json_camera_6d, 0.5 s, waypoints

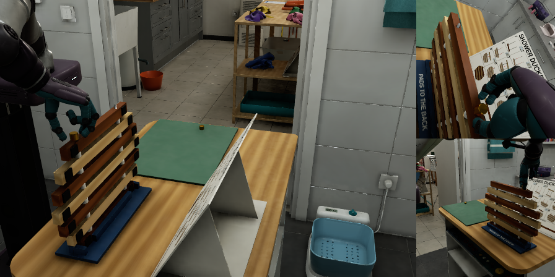R -288 -13 918, 0 90 44, 83 -25 50, 29, tips 15 25 124, 23 69 126, 6 69 125, -10 40 66, -21 39 59. Base. Camera 689, 0 -90 -44
{"arm": {"position": [-0.288, -0.013, 0.918], "rotation": [-0.563, -0.363, 0.743, 0.827, -0.250, 0.504], "gripper": 0.029, "thumb": [0.015, 0.025, 0.124], "index": [0.023, 0.069, 0.126], "middle": [0.006, 0.069, 0.125], "ring": [-0.010, 0.040, 0.066], "little": [-0.021, 0.039, 0.059]}, "base": [0.000, 0.000, 0.000]}

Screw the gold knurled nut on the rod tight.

{"arm": {"position": [-0.287, -0.012, 0.919], "rotation": [-0.560, -0.365, 0.744, 0.828, -0.249, 0.502], "gripper": 0.019, "thumb": [0.015, 0.029, 0.124], "index": [0.023, 0.063, 0.125], "middle": [0.006, 0.065, 0.125], "ring": [-0.010, 0.040, 0.065], "little": [-0.022, 0.039, 0.059]}, "base": [0.000, 0.000, 0.000]}
